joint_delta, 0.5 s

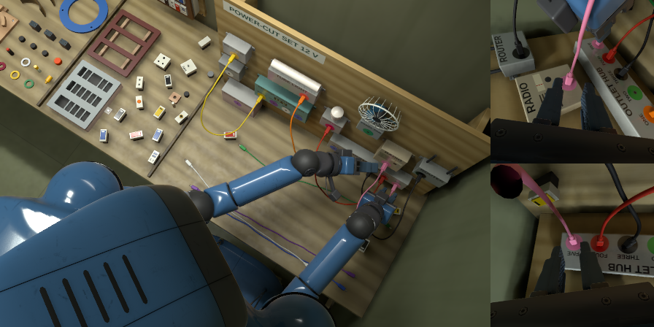R joints 10 -3 101 -5 -48 -11, 573 -323 115, 74 -21 -64, 7 97 -23, 24. L joints -36 20 80 25 -42 45, 585 -225 211, 52 -72 -46, -1 53 -85, 28. Torso joints 756. Base. Camera 92 -121 1530, 23 15 -96, 53 -85 -1

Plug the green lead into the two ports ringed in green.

R493485530487475527500 L497486534462475540500 B500500500
